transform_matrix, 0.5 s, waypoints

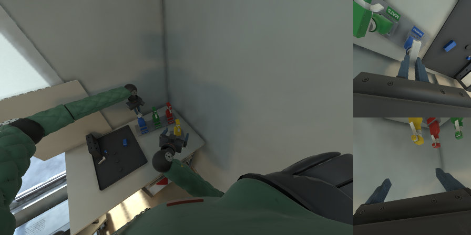R 491 -130 348, 77 -52 -36, 56 83 0, 110. L 848 85 223, 0 0 -100, -50 87 0, 15. Base. Camera 138 -21 901, 63 -19 -75, -29 -96 0
right matrix: -0.293 0.560 0.775 0.491 0.200 0.829 -0.523 -0.130 -0.935 0.002 -0.355 0.348; gripper: 0.110
left matrix: -0.868 -0.497 0.002 0.848 -0.497 0.868 0.002 0.085 -0.003 0.001 -1.000 0.223; gripper: 0.015
base: 0.000 0.000 0.000

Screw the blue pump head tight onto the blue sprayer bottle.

left matrix: -0.871 -0.491 0.002 0.848 -0.491 0.871 0.004 0.086 -0.004 0.003 -1.000 0.218; gripper: 0.010
